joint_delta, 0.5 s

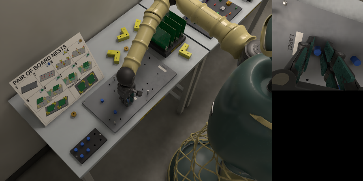R joints 92 39 73 119 -97 -75 109, 603 -72 22, 0 0 -100, 47 88 0, 25. Torso joints 707. Base. Camera 379 590 1317, 13 -49 -86, -97 -26 0

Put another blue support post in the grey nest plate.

R516500505504518493500505 B500500500
